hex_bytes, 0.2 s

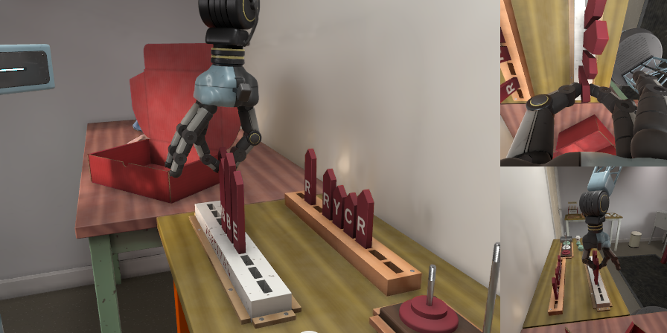R -55 230 826, -8 100 -3, -95 -8 -31, 5, tips 0 -14 174, 30 95 177, 0 14 177, -30 95 177. Base. Camera 385, -1 28 96, 100 3 0

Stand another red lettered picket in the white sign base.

7F7832816800800800FFF800800800800800800800800800800800800800800800
